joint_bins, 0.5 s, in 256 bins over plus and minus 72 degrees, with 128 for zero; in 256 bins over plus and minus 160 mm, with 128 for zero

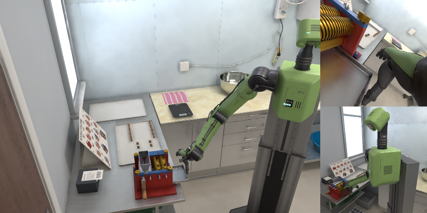R joints -11 35 83 -101 131, 238 -512 880, -6 -13 -99, -67 -73 14, 96, tips 15 -27 114, 21 120 115, 4 121 116, -12 121 112. Torso joints 899. Base. Camera 1348 2 1973, -75 -44 -49, -49 87 -3

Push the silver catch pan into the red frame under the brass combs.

137 130 115 134 122 255 128 128 128 128 128 128 128 128 128 128 128 128 128 128 128 128
